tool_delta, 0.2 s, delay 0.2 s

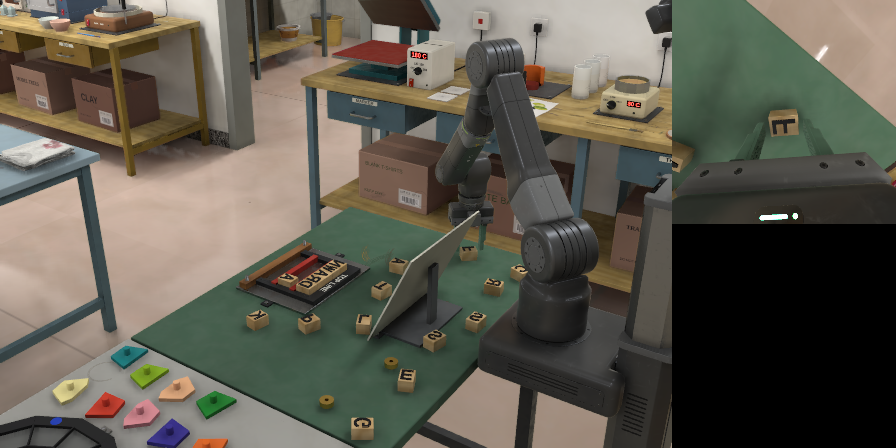R 335 985 1896, 0 100 0, 100 0 7, 54. Base. Camera 1024, -1 43 90, 100 2 0

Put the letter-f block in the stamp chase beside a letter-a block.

R501500509500500501500 B500500500
